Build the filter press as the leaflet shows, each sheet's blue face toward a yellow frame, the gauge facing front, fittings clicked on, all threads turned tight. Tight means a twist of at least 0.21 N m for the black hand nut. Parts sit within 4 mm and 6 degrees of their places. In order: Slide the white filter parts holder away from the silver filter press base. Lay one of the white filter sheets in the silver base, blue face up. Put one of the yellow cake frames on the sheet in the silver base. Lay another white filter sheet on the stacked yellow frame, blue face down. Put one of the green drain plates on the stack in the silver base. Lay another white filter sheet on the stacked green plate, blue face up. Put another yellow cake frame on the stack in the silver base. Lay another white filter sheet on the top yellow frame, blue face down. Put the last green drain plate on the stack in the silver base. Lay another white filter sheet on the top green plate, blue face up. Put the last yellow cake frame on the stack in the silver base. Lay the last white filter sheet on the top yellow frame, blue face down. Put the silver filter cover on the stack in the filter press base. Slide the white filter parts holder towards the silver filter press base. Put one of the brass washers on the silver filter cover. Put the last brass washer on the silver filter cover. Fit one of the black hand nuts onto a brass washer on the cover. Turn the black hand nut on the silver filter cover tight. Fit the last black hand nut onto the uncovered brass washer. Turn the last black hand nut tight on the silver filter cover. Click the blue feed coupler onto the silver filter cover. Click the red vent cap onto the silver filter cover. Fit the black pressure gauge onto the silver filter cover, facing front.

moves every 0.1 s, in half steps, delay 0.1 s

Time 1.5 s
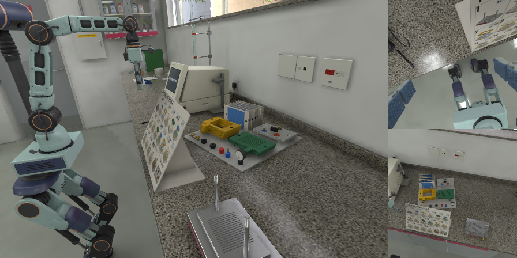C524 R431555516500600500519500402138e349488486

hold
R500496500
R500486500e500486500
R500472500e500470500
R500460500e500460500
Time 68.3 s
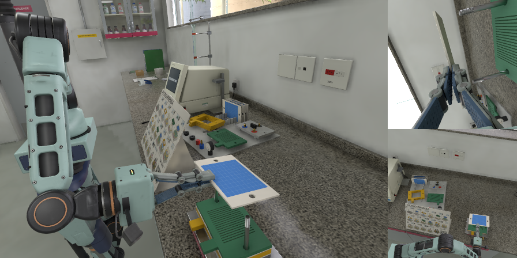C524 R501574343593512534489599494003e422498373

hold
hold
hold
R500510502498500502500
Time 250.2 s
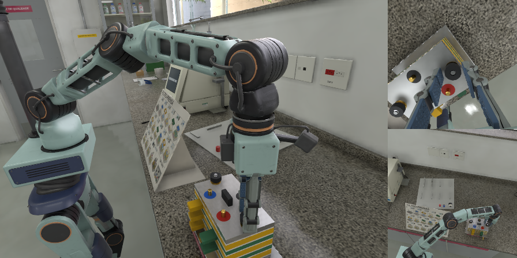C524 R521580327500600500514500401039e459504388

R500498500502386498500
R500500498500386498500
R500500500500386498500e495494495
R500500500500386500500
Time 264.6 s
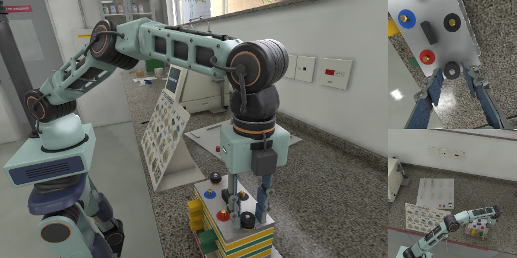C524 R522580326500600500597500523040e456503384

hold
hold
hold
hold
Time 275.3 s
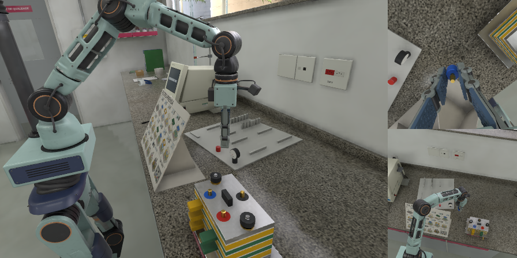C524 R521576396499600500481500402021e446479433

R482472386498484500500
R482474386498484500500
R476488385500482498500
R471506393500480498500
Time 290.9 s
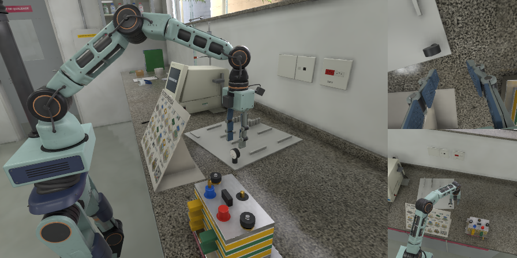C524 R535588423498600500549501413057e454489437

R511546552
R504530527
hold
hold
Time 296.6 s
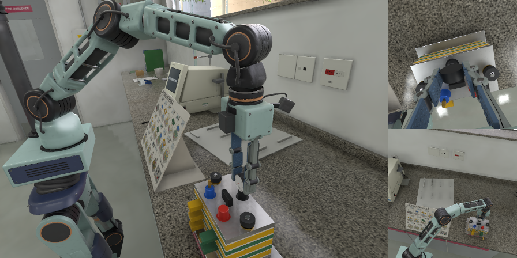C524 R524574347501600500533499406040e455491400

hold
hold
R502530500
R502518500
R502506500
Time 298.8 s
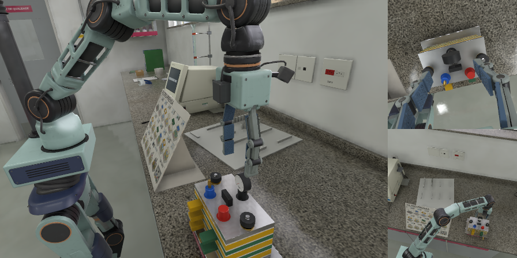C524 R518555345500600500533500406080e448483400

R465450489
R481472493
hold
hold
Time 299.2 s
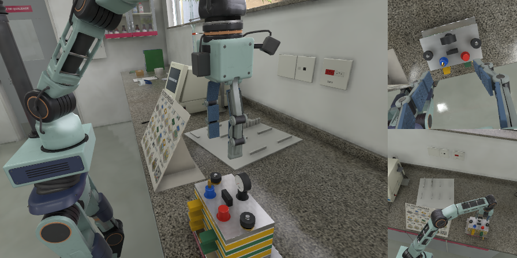C524 R512546343500600500533500406080e445480399

hold
hold
hold
hold
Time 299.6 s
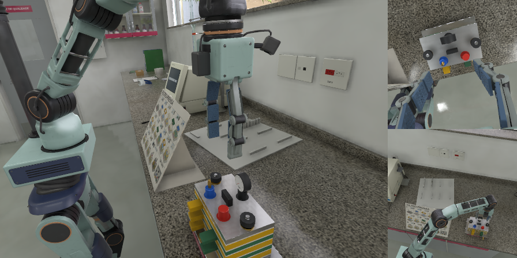C524 R512546343500600500533500406080e445480399

hold
hold
hold
hold
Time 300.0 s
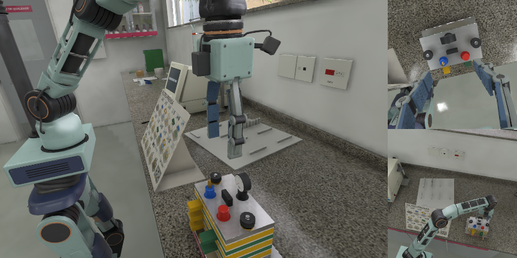C524 R512546343500600500533501406080e445480399

hold
hold
hold
hold
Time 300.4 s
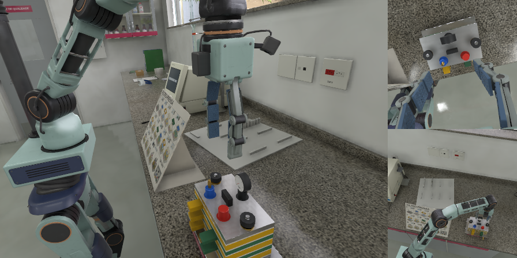C524 R512546343500600500533501406080e445480399

done
